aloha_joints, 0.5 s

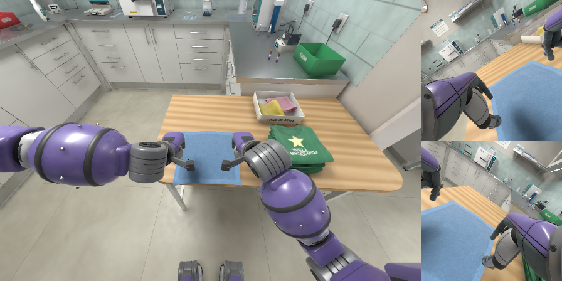R joints 32 18 -28 133 -3 -89 33, 442 -88 882, 15 5 -99, 99 3 16, 26, tips 15 19 124, 15 75 125, 7 44 74, -10 40 66. L joints 102 48 -108 134 16 -79 101, 440 102 882, 16 -5 -99, -99 0 -16, 26, tips 15 -18 124, 15 -76 125, 7 -44 74, -10 -40 66. Torso joints 434. Base. Head 0 52. Camera 161 0 1310, 62 0 -78, 0 -100 0
[1.773, 0.838, -1.878, 2.344, 0.281, -1.386, 1.769, 0.27, 0.015, -0.018, 0.124, 0.015, -0.076, 0.125, 0.007, -0.044, 0.074, -0.010, -0.040, 0.066, 0.559, 0.311, -0.496, 2.326, -0.045, -1.552, 0.580, 0.27, 0.015, 0.019, 0.124, 0.015, 0.075, 0.125, 0.007, 0.044, 0.074, -0.010, 0.040, 0.066, 0.434, 0.000, 0.000, 0.000, -0.002, 0.902]

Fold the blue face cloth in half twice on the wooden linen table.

[1.849, 0.792, -1.841, 2.125, 0.579, -1.213, 1.619, 0.31, 0.015, -0.016, 0.124, 0.015, -0.078, 0.125, 0.007, -0.044, 0.074, -0.010, -0.040, 0.066, 0.736, 0.243, -0.448, 2.106, 0.102, -1.650, 0.519, 0.30, 0.016, 0.017, 0.124, 0.015, 0.077, 0.125, 0.007, 0.044, 0.075, -0.010, 0.040, 0.066, 0.435, 0.000, 0.000, 0.000, -0.001, 0.902]
